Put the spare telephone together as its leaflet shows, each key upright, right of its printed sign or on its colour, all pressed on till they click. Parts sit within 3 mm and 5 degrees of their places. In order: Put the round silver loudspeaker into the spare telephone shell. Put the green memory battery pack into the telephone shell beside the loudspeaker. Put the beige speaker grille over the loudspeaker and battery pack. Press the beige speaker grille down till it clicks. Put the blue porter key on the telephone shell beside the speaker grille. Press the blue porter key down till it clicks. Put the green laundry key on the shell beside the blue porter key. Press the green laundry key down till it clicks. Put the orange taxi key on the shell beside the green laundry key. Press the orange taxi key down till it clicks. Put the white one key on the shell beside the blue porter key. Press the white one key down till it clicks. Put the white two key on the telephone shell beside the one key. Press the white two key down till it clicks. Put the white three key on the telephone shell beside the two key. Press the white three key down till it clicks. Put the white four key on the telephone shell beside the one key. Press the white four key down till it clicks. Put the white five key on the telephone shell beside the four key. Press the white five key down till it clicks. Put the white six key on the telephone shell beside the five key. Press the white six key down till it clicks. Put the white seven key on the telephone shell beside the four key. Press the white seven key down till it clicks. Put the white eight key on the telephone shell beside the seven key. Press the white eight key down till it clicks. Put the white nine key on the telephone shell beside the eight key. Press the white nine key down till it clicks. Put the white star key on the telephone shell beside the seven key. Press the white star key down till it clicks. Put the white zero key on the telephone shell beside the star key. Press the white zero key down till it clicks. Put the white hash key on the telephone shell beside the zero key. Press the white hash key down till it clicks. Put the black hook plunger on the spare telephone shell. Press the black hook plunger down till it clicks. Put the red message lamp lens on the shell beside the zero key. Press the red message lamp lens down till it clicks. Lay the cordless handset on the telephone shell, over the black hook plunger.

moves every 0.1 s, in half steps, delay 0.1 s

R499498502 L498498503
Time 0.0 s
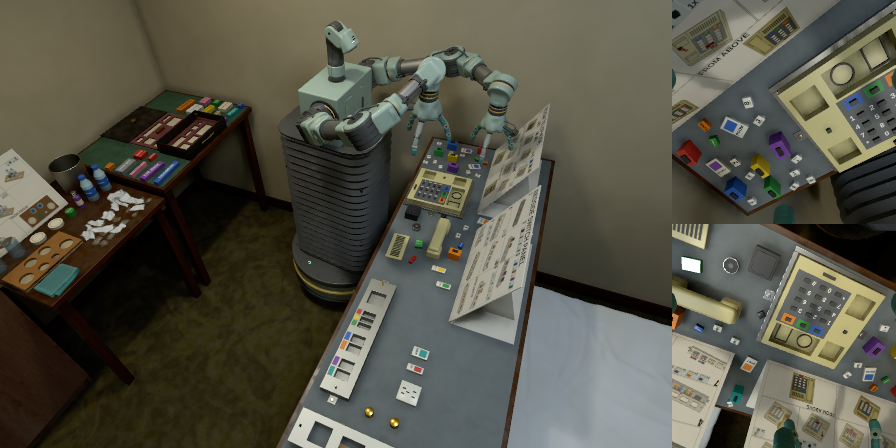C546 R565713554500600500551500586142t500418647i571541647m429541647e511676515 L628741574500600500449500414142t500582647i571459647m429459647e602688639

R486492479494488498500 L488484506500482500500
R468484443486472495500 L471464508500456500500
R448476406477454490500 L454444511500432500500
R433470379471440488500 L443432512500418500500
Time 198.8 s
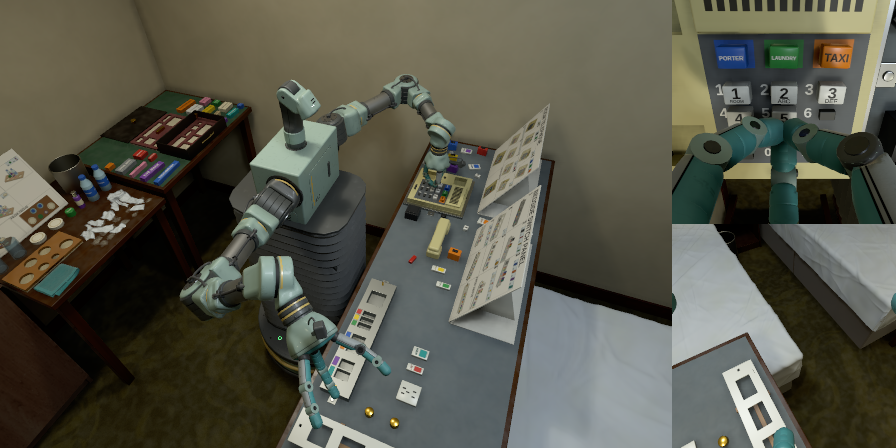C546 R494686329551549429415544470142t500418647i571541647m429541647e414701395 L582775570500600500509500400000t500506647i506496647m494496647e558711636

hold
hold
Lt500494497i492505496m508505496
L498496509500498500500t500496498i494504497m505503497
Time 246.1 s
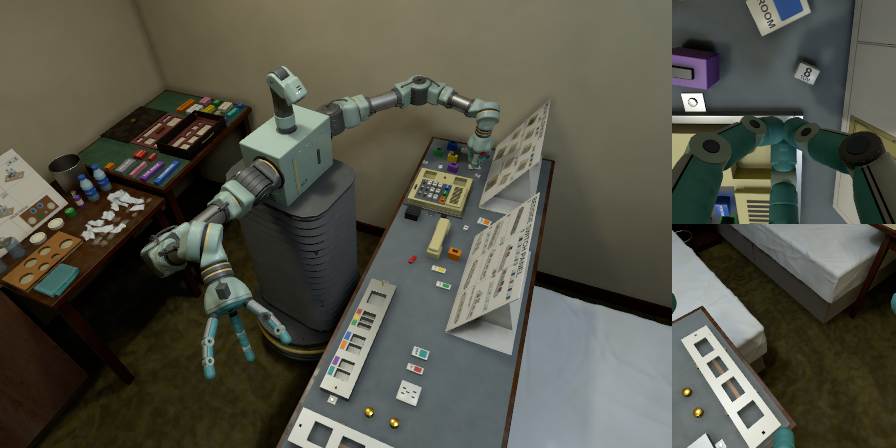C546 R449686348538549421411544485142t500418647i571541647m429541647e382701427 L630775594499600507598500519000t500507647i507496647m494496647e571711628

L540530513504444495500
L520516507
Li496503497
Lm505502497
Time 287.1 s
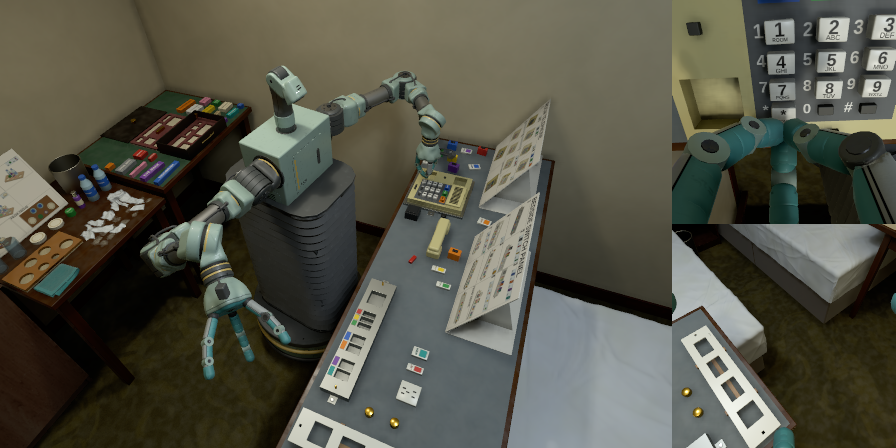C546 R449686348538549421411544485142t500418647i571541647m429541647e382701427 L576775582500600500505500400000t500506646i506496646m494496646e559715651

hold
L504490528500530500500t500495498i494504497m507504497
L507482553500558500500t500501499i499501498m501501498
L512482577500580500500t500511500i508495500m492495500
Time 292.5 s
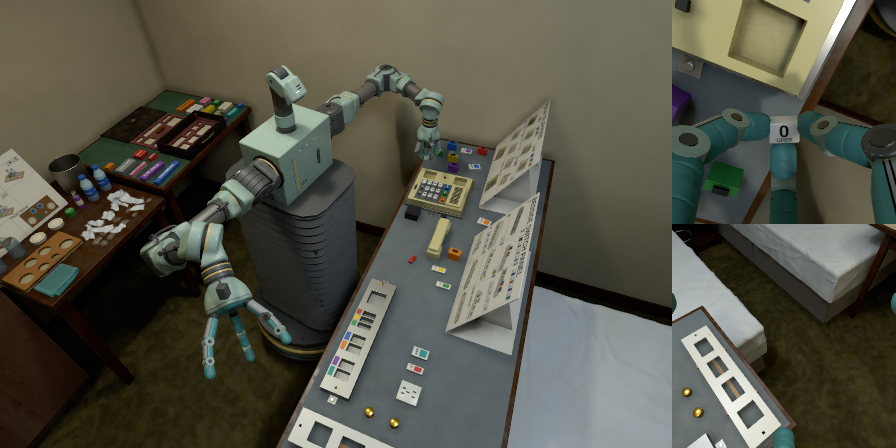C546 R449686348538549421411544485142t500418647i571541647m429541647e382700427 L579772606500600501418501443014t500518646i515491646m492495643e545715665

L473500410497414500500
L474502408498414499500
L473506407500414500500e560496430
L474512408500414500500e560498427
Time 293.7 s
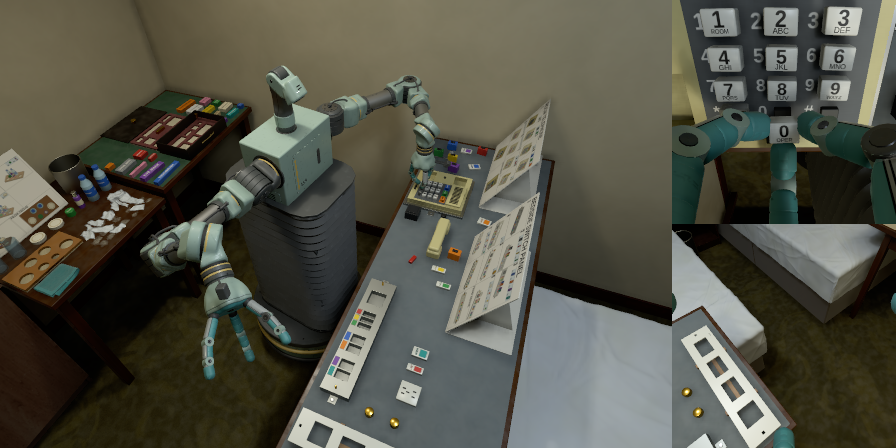C546 R449686348538549421411544485142t500418647i571541647m429541647e382700427 L571779575500600500508500400014t500518646i515491646m492495643e563717645

L500502503
L502512504
L502518504
L502518504
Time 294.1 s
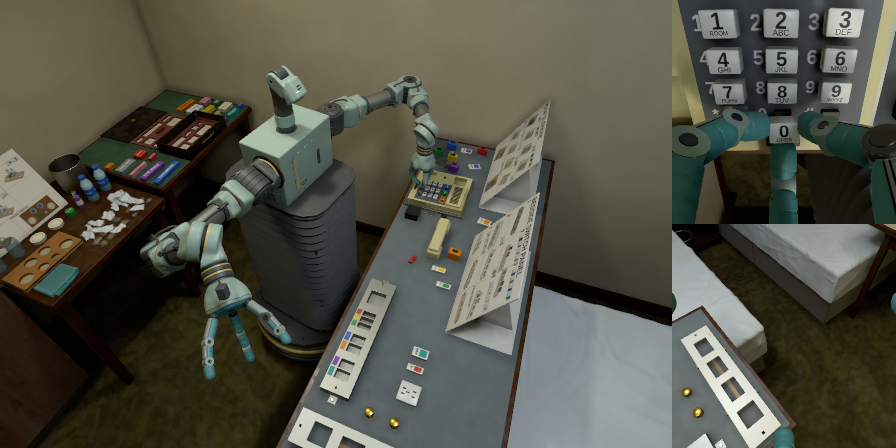C546 R449686348538549421411544485142t500418647i571541647m429541647e382700427 L571780575500600500508500400014t500518646i515491646m492495643e563717645

L500514503
L500512503i494510496m500502499
L499510502
hold
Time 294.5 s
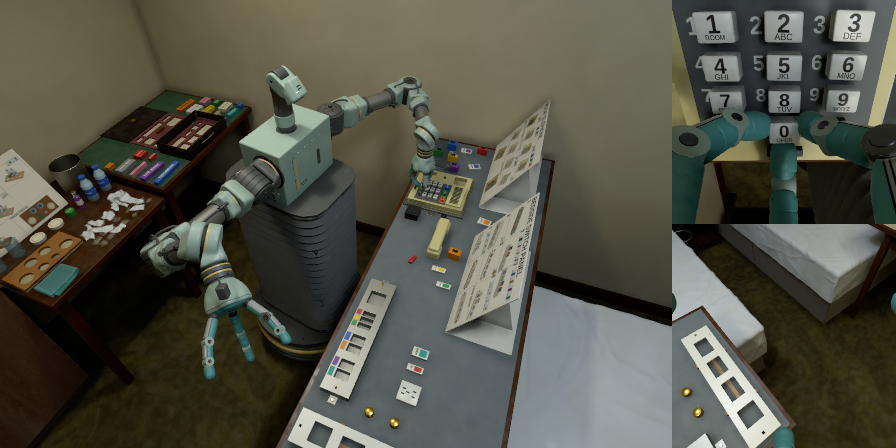C546 R449686348538549421411544485142t500418647i571541647m429541647e382700427 L571783575500600500508500400014t500518647i515491646m492496643e563719645

hold
hold
L500502503t500494498i495506498m501500500
Lt500498499i499502499m501500500
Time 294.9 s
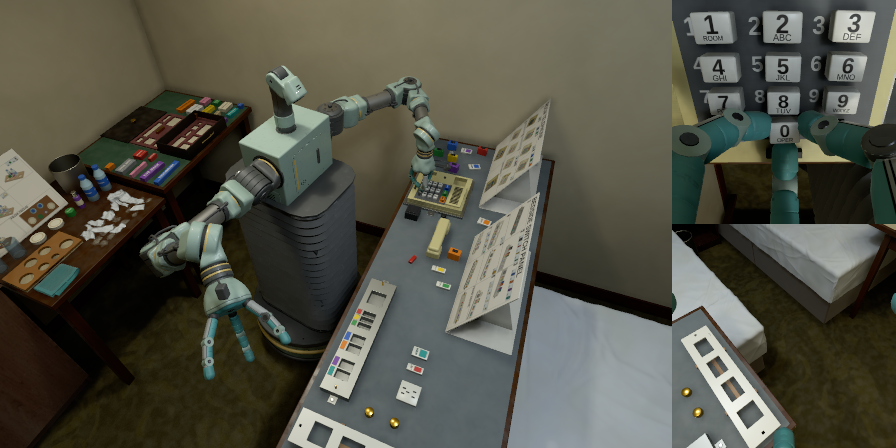C546 R449686348538549421411544485142t500418647i571541647m429541647e382700427 L571783575500600500508500400014t500518647i515491646m492496643e563719645

L500500503t500501500i501500500m499500500
Lt500502500i502499500m498499500
Lt500503500i503498500m497498500
hold
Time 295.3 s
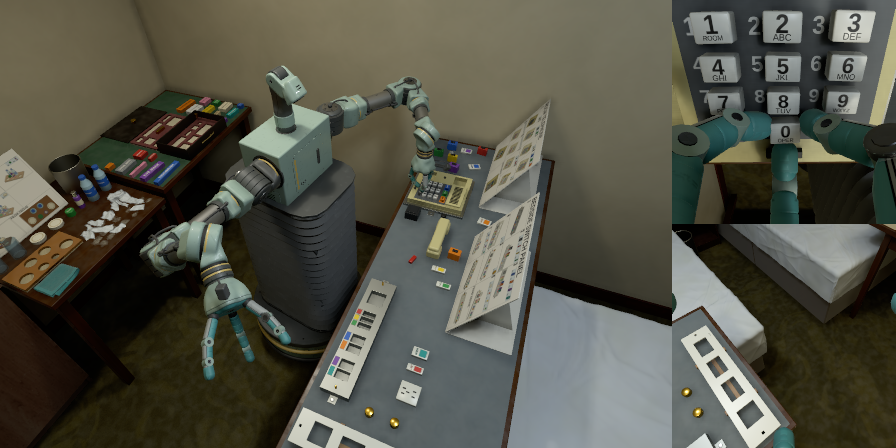C546 R449686348538549421411544485142t500418647i571541647m429541647e382700427 L571783575500600500508500400017t500521647i515491645m490495643e563719645

Li504498501m498499500
Li505498502
L500496503t500501500i506497502
L500484503
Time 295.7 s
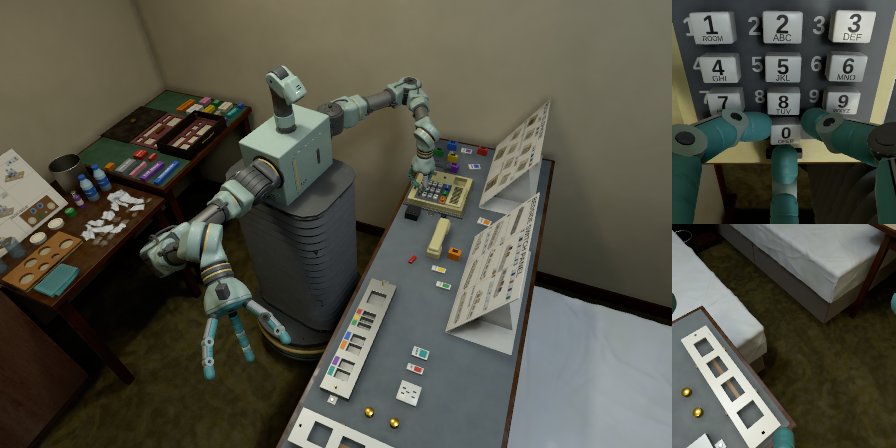C546 R449686348538549421411544485142t500418647i571541647m429541647e382700427 L571783575500600500508500400019t500522647i515491645m488494643e563719645

L500472503i507496502
L500472503
Li501499501m498499501
Li498501500m496497502
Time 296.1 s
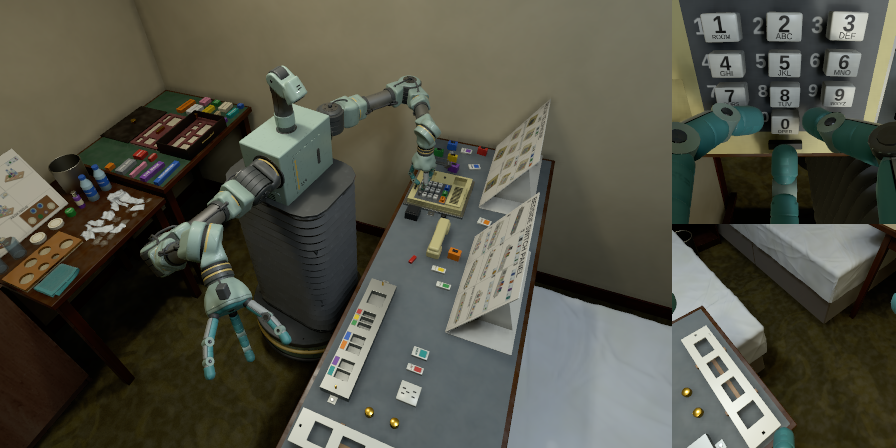C546 R449686348538549421411544485142t500418647i571541647m429541647e382700427 L571780575500600500508500400024t500523647i522488647m488494643e563718645

Lm494496503
hold
Lm496498502
Lt500494500i495503500m502501501
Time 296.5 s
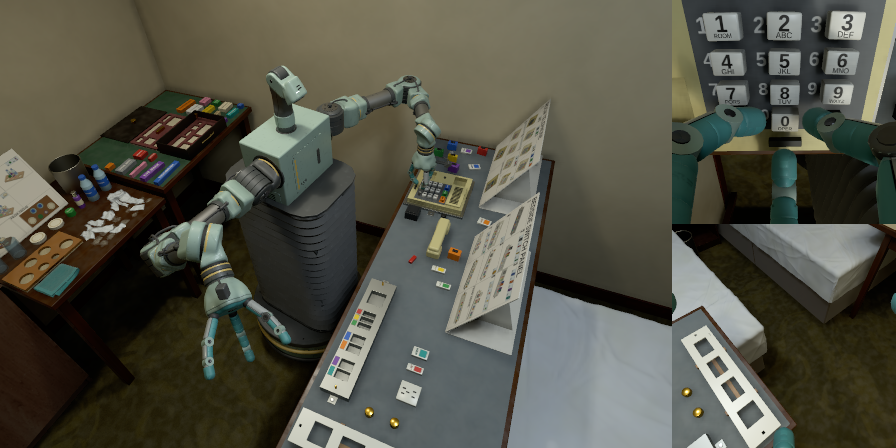C546 R449686348538549421411544485142t500418647i571541647m429541647e382700427 L571779575500600500508500400028t500523647i520489647m482490646e563717645

L500498500
L503498500t500494500i495503500m504502500
Lt500494500i495503500m505503500
L506498499t500494500i495503500
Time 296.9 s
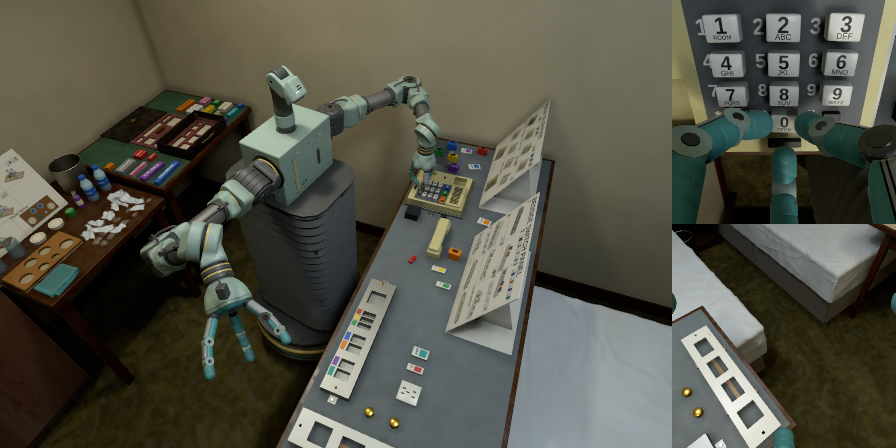C546 R449686348538549421411544485142t500418647i571541647m429541647e382700427 L572779575500600500508500400016t500515647i514492647m486492647e563717645

Lt500494500i495503500m505503500
L503500500t500494500i495503500m505503500
L502506501t500494500i495503500m505503500
L502514501t500494500i495503500m505503500
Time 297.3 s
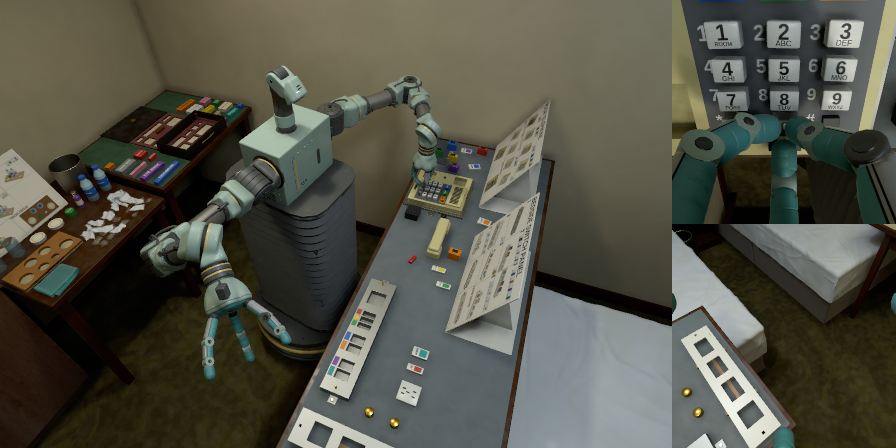C546 R449686348538549421411544485142t500418647i571541647m429541647e382700427 L573780574500600500508500400002t500508647i509495647m491495647e563717644

L499520502i495503499m505503499
L499522502t500495497i495503497m505503497
L499524502t500492495i490506494m509506494
L499506504t500490495i487508493m512507493
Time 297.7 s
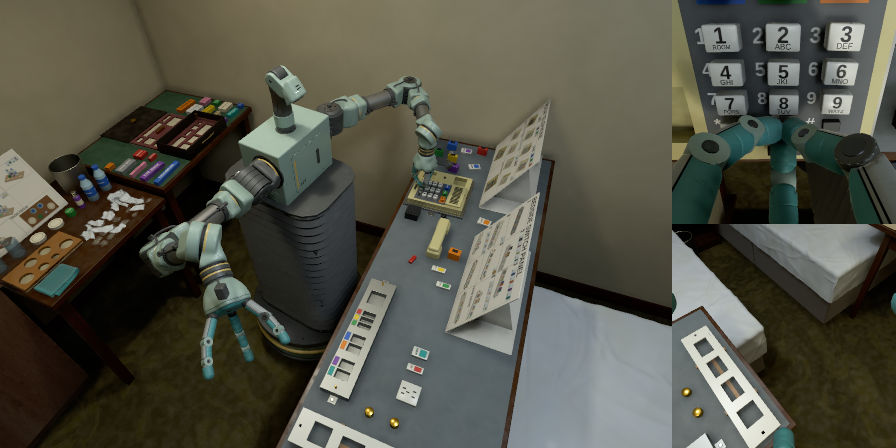C546 R448686348538549421411544485142t500418647i571541647m429541647e382700427 L573781574501600499508499400000t500506647i507495647m493495647e563718644

L499472504
L499456504
L498456503
hold
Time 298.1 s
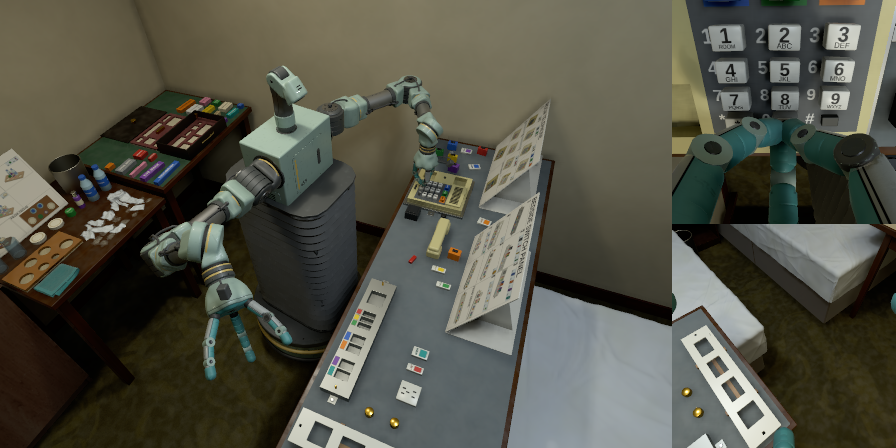C546 R450686348538549421411544485142t500418647i571541647m429541647e382700427 L573777574500600500508500400000t500505647i506496648m494496647e563717644

hold
hold
hold
hold
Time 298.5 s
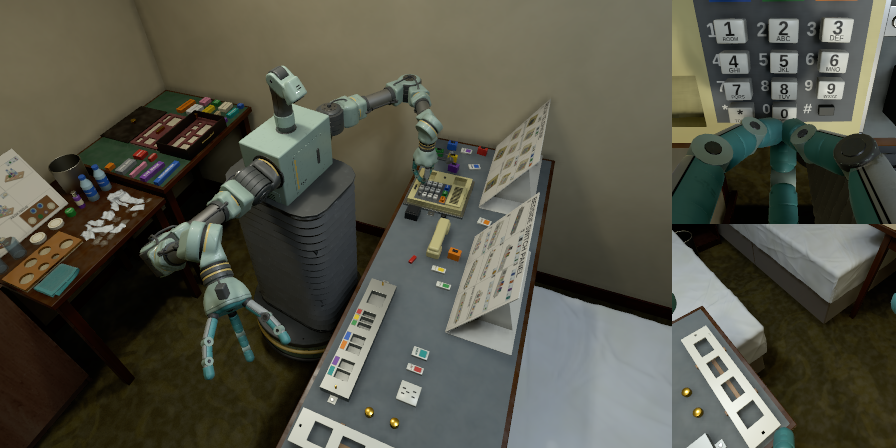C546 R449686348538549421411544485142t500418647i571541647m429541647e382700427 L572775575500600500508500400000t500505647i506496648m494496647e563716645

Lt500493497i492506495m507505496
L499498502t500495497i494504496m505504497
Lt500496497i495503496m505503497
Li495503497m505503497
L500498503
L514492525500504500500
L532484554498508499500
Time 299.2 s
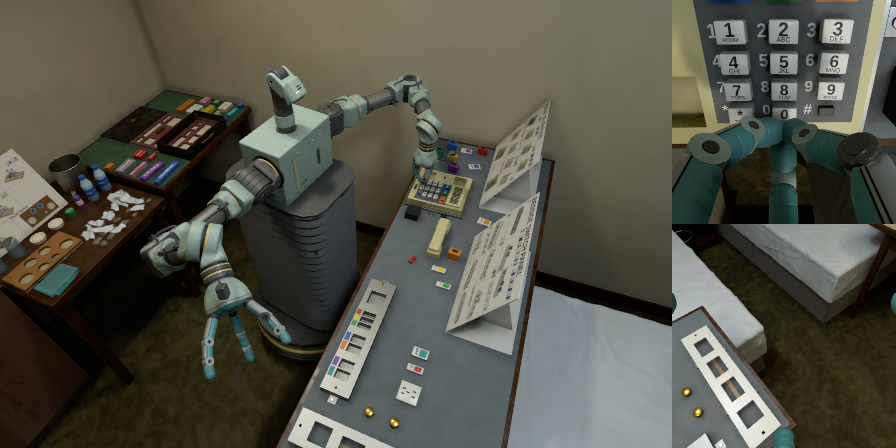C546 R449686348538549421411544485142t500418647i571541647m429541647e382700427 L573775575500600500508500400000t500506647i507495647m493496647e563716645

L554482588497512498500
L567484611497516498500
L576490622498518496500
L579496627498518496500
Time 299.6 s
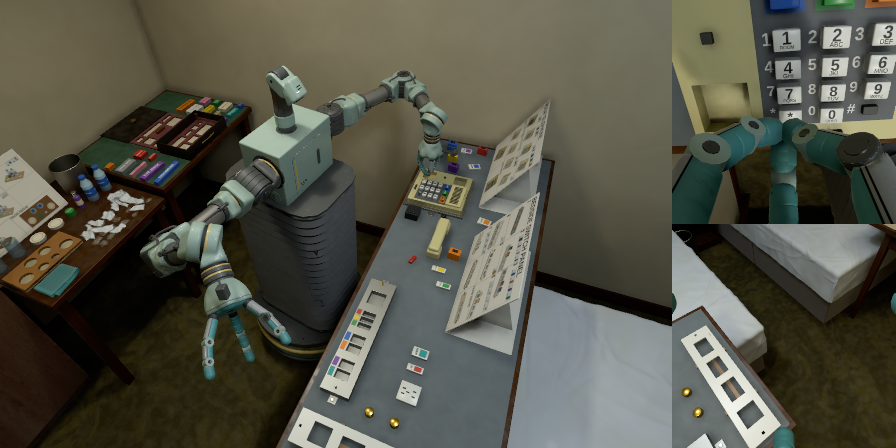C546 R449686348538549421411544485142t500418647i571541647m429541647e382700427 L580773586501600498502498400000t500506647i507495647m493496647e557715653

L579498627496518495500
L578498629496518495500t500496498m505502497
L578498629496520495500
L578498629498520496500
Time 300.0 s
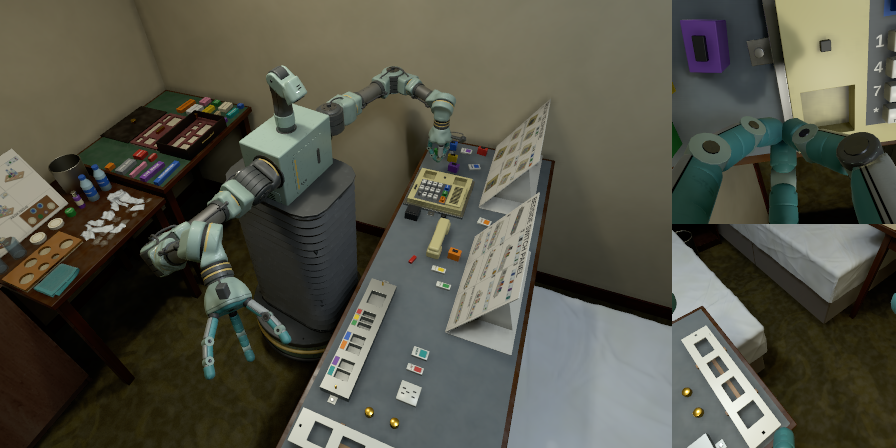C546 R449686348538549421411544485142t500418647i571541647m429541647e382700427 L593772606502600496492496400000t500506647i507495647m493495647e548715663

L576504628498520496500
L576510622499518494500
L565522607499516494500
L549534585499514494500
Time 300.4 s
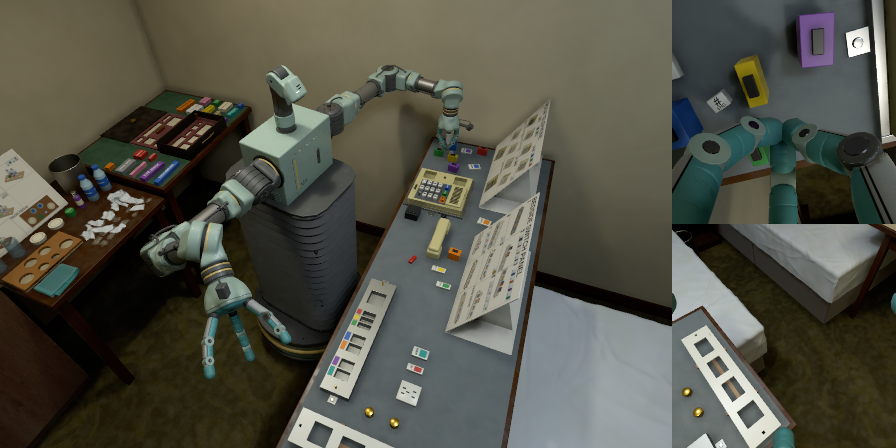C546 R449686348538549421411544485142t500418647i571541647m429541647e382700427 L606773627504600494481495402000t500506647i507495647m493495647e544716667

L531532556
L516520529500506497500
hold
hold
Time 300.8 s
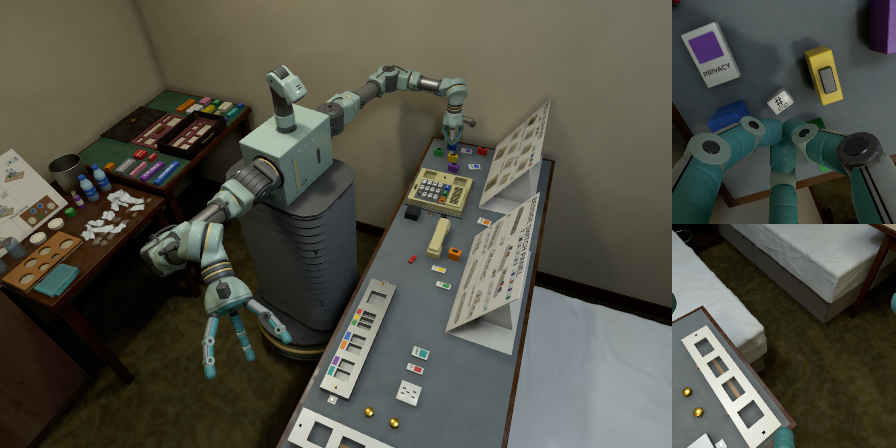C546 R449686348538549421411544485142t500418647i571541647m429541647e382700427 L613778638505600493475495403000t500506647i507495647m493495647e544716667

Li495503497
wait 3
L497496500
L497496498
hold
Lt500497498
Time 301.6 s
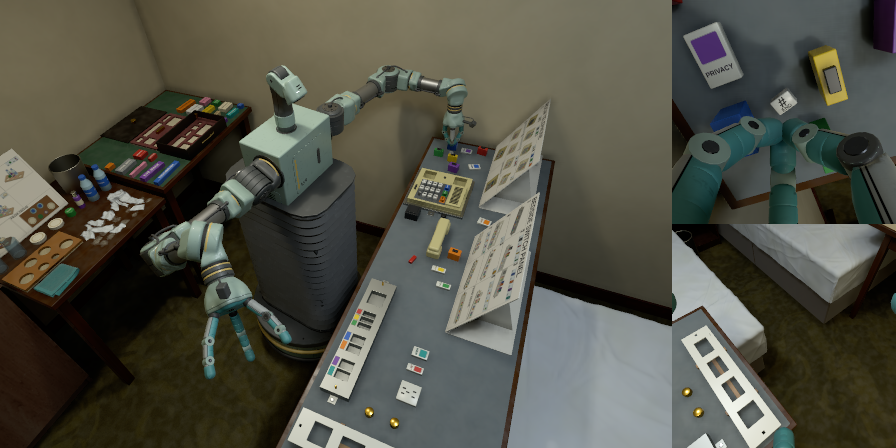C546 R449686348538549421411544485142t500418647i571541647m429541647e382700427 L613778638506600493474495403000t500506647i506495647m493495647e544716667

hold
hold
L497524500
L497546500
L497556500i495502497
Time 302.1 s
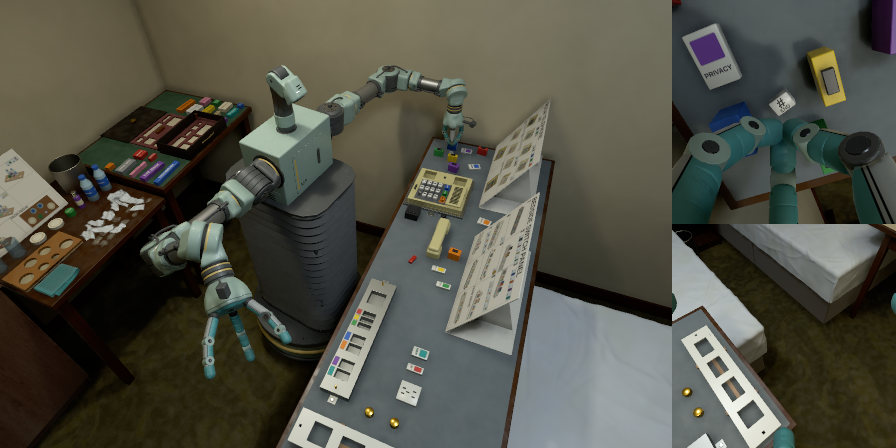C546 R449686348538549421411544485142t500418647i571541647m429541647e382700427 L613779638506600493474495404000t500507647i506495647m493495647e544716667

L497546500
L499530502
L500516500
L511506498
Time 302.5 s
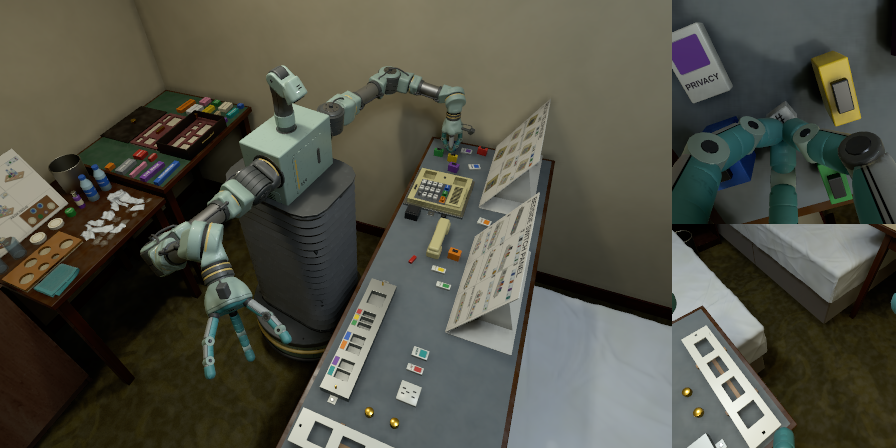C546 R449686348538549421411544485142t500418647i571541647m429541647e382700427 L613788638505600493474495403000t500507647i506495647m493495647e545717666

L522502497m504502498
L535502496
L538502496
L530498497e525498476
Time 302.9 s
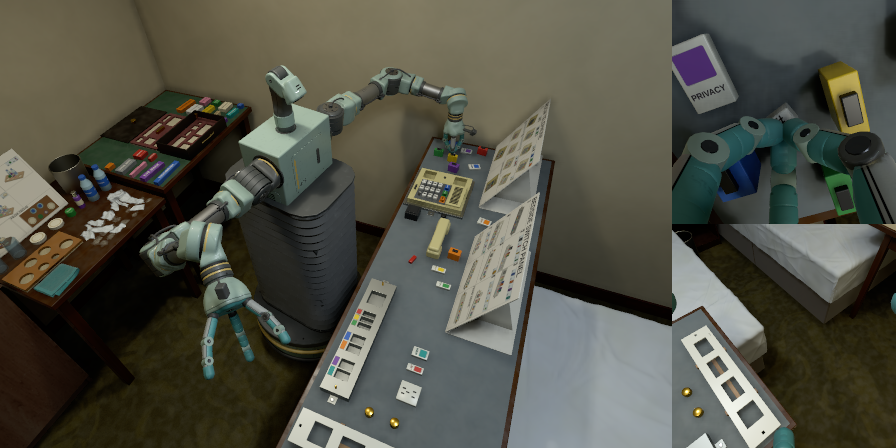C546 R449686348538549421411544485142t500418647i571541647m429541647e382700427 L616788637506600493474495403000t500507647i506495647m493496646e547718664

L516492499e517496488
L506482502e508494496
L500474503e503494500
L499474502
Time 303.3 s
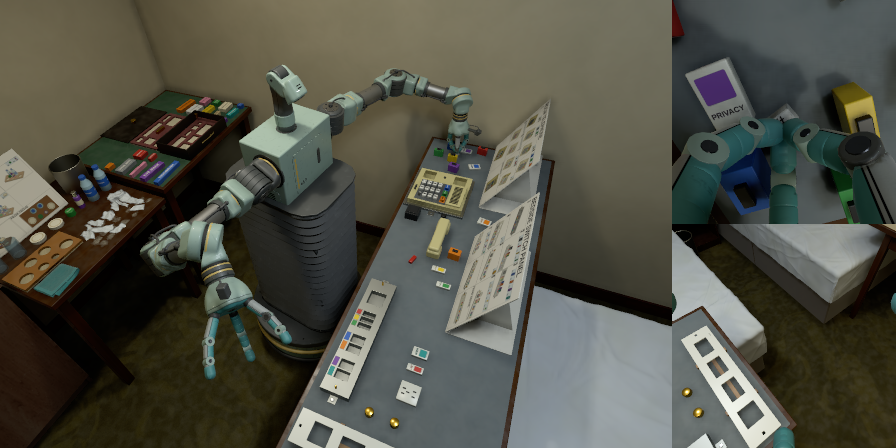C546 R449686348538549421411544485142t500418647i571541647m429541647e382700427 L620787637505600493474495403000t500507647i506495647m493495647e550718661

hold
hold
hold
hold
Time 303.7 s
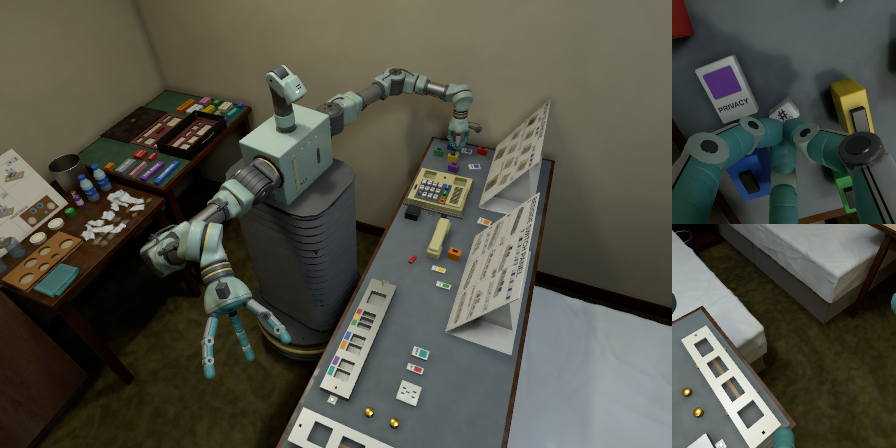C546 R449686348538549421411544485142t500418647i571541647m429541647e382700427 L620785637506600493474495403000t500507647i506495647m493495647e549717661

L497468500500490503500t500499498i497501498m503501498
L497440500502478504500t500507500i505497500m496497500
L497426500504456505500t500516500i513492500m488492500
L494436498504438508500t500518500i515491500m486491500
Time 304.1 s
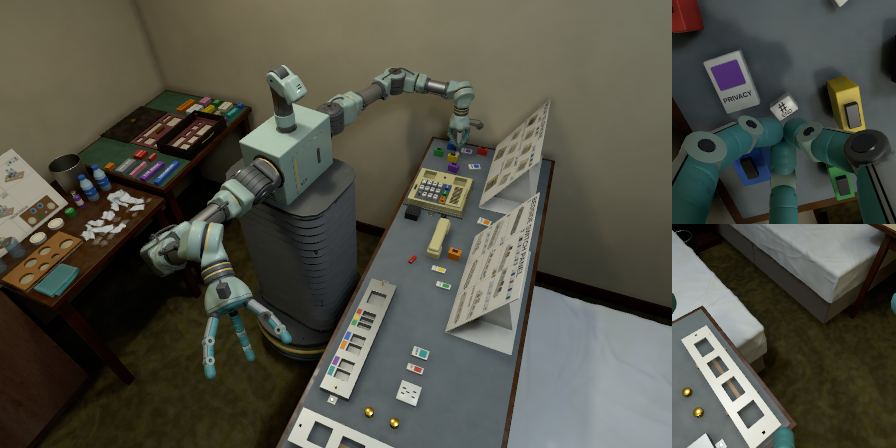C546 R449686348538549421411544485142t500418647i571541647m429541647e382700427 L620779637505600494481495402004t500510646i508494646m492494646e550716661

L494472498506426509500t500512500
L495512496506422509500i506497500m494497500
L496548499507434508500t500501500
L497562500505450504500i500501500
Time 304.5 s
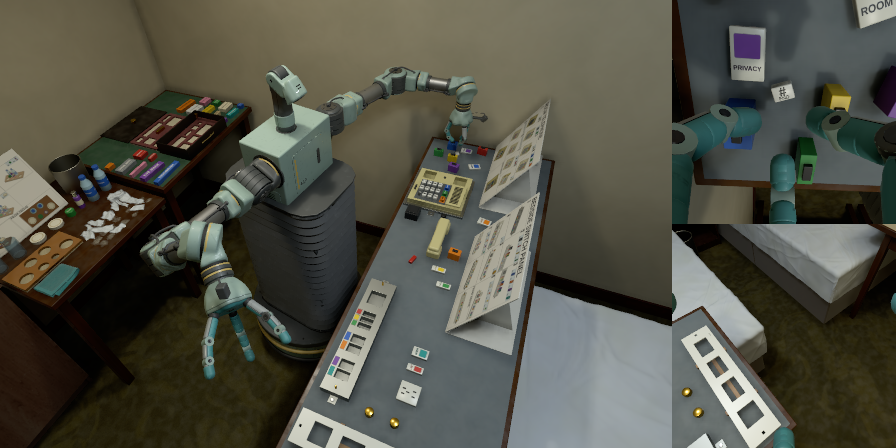C546 R449686348538549421411544485142t500418647i571541647m429541647e382700427 L619776637501600498522498402034t500525646i521486646m479487646e551715660

L497548500503470502500t500499500m500501500
L497526500
Li499501500
L497500500
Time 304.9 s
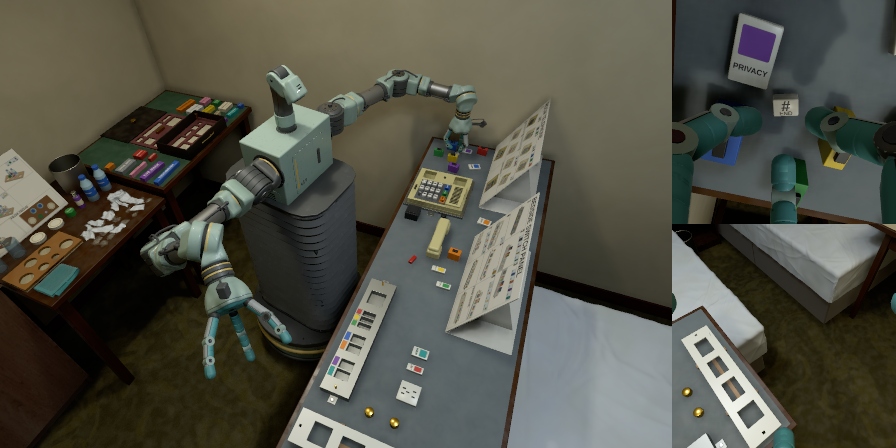C546 R449686348538549421411544485142t500418647i571541647m429541647e382700427 L619783637500600500538500408033t500524646i521487646m479487646e552717659

hold
hold
L500516500500498500500
L501532498500494500500
L500540497
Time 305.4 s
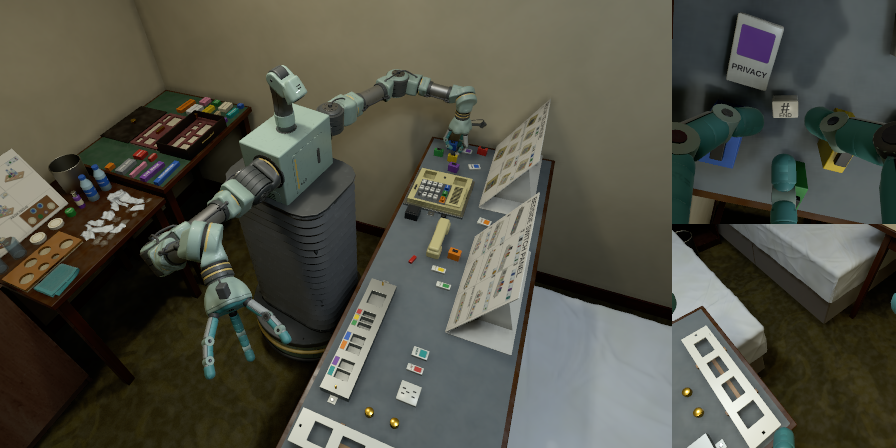C546 R449686348538549421411544485142t500418647i571541647m429541647e382700427 L619785636500600500539500408032t500524646i520488646m479488646e552717659

L498534499
L497522500
L499514502
hold
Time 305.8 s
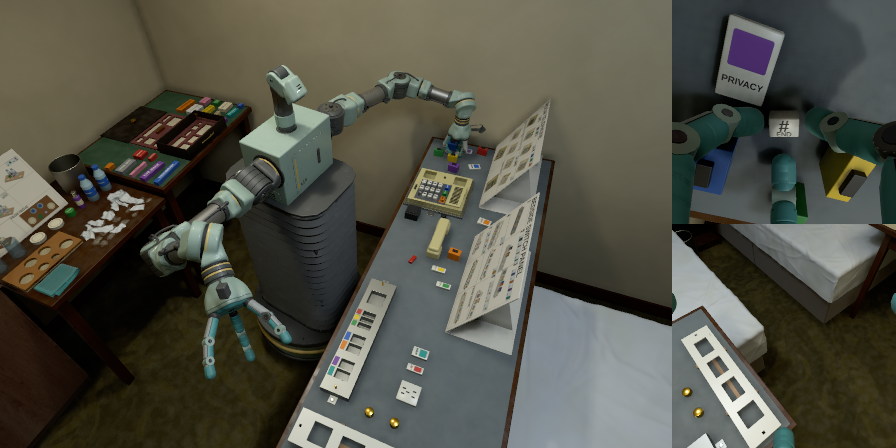C546 R449686348538549421411544485142t500418647i571541647m429541647e382700427 L619791636500600500541500409032t500524646i520488646m479488646e553719658

hold
hold
Lt500497500i497502500m503502500
Lt500489500i490506500m510506500
Lt500489500
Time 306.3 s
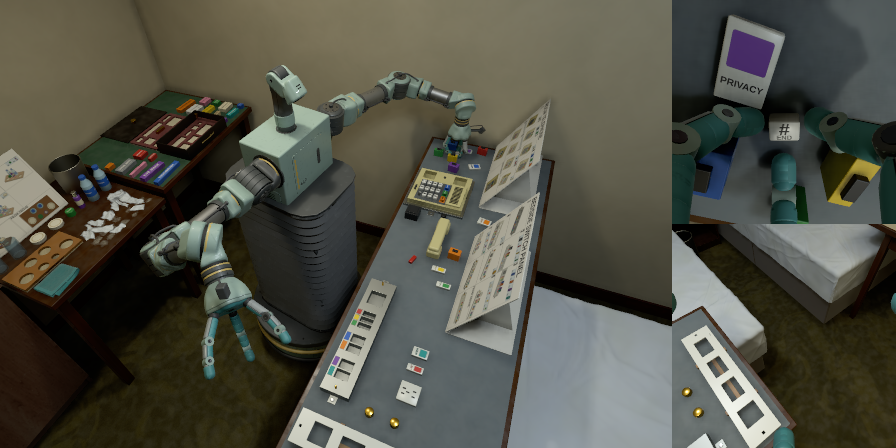C546 R449686348538549421411544485142t500418647i571541647m429541647e382700427 L619791636500600500541500409026t500521646i518489647m482489646e553719658

Li493504500
Lt500499498i497503497m501501498
Lt500496496i493506494m503502496
Lt500495496i491507494m504502496
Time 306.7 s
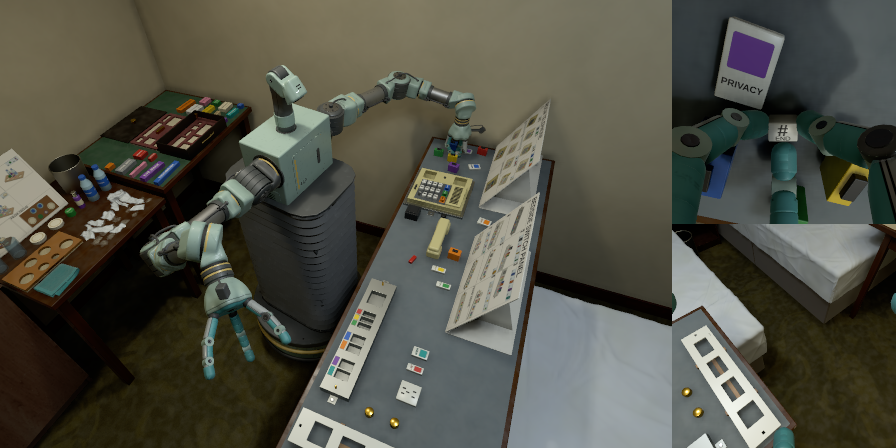C546 R449686348538549421411544485142t500418647i571541647m429541647e382700427 L619791636500600500541500409017t500518646i515490646m489493645e553719658

Lt500492496i491507495m505503497
L497498500i493508497
Lt500492498i494508497
Lm502501500
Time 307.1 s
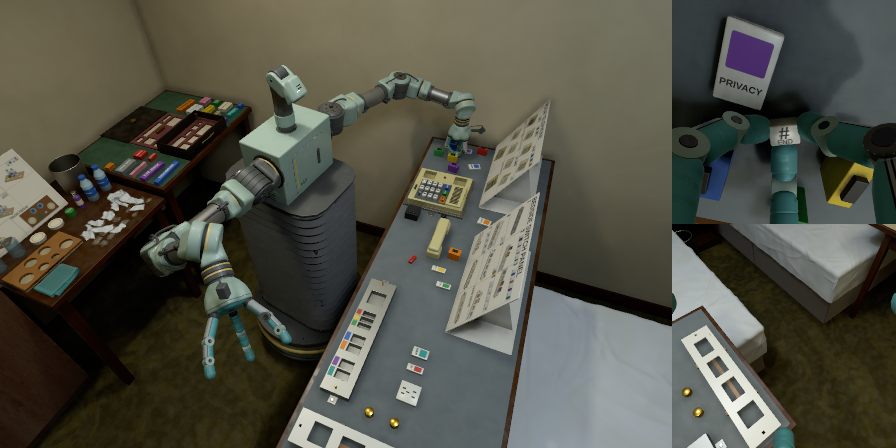C546 R449686348538549421411544485142t500418647i571541647m429541647e382700427 L619791636500600500541500409014t500518646i513490646m491495643e553719658

hold
Lt500493497i494510496
L499494502
L499482502
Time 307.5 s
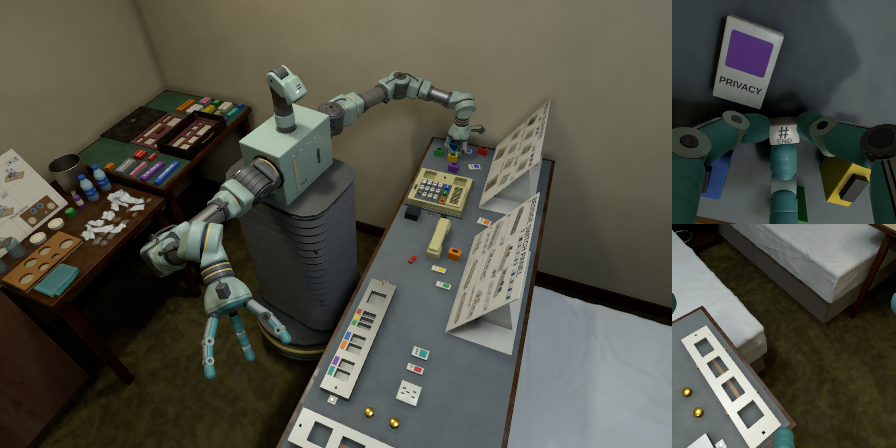C546 R449686348538549421411544485142t500418647i571541647m429541647e382700427 L619791636500600500541500409014t500517647i514490646m491495644e553719658

L497454500
L497418498
L481402478500504500500
L456406442500510500500
